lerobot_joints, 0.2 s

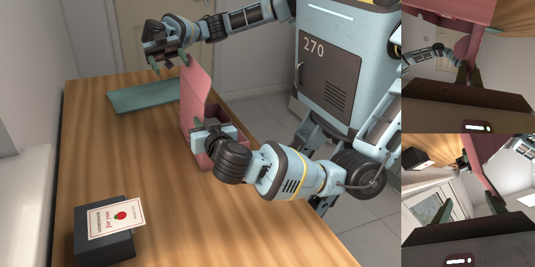R joints 72 36 -51 79 135 -63 117, 545 -89 1122, -2 99 -14, -99 0 15, 75. L joints 45 13 -18 81 99 -79 109, 508 42 1011, -2 -99 -13, 100 -2 1, 8. Torso joints 494. Base. Camera 727 626 1434, -28 -75 -60, -94 35 1
{"right_j1.pos": 71.6, "right_j2.pos": 35.8, "right_j3.pos": -51.2, "right_j4.pos": 78.6, "right_j5.pos": 135.2, "right_j6.pos": -63.1, "right_j7.pos": 116.6, "right_grip.pos": 68, "left_j1.pos": 44.7, "left_j2.pos": 13.1, "left_j3.pos": -17.6, "left_j4.pos": 80.7, "left_j5.pos": 99.3, "left_j6.pos": -78.7, "left_j7.pos": 108.8, "left_grip.pos": 7, "t1.pos": 494.0, "forward.pos": 0.0, "left.pos": 0.0, "turn_left.pos": 0.0}

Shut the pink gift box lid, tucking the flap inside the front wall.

{"right_j1.pos": 69.2, "right_j2.pos": 38.3, "right_j3.pos": -53.9, "right_j4.pos": 81.8, "right_j5.pos": 138.8, "right_j6.pos": -61.7, "right_j7.pos": 121.2, "right_grip.pos": 69, "left_j1.pos": 44.5, "left_j2.pos": 13.2, "left_j3.pos": -17.5, "left_j4.pos": 81.3, "left_j5.pos": 98.7, "left_j6.pos": -77.6, "left_j7.pos": 110.6, "left_grip.pos": 0, "t1.pos": 493.6, "forward.pos": -0.2, "left.pos": 0.1, "turn_left.pos": 0.0}
